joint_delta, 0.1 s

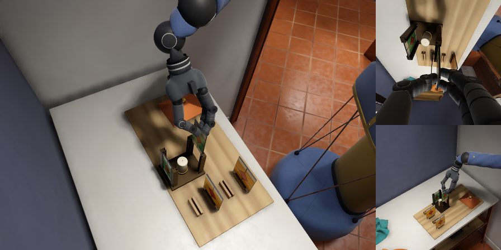R joints 120 8 -123 79 -32 61 -28, 794 197 245, -35 46 -82, -82 -58 3, 0, tips 0 -12 176, 15 10 178, -15 9 178. Torso joints 599. Base. Camera 849 629 960, -3 -52 -85, -100 -3 5

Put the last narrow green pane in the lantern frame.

R486502498505504486496501t500515493i500489495m500487494
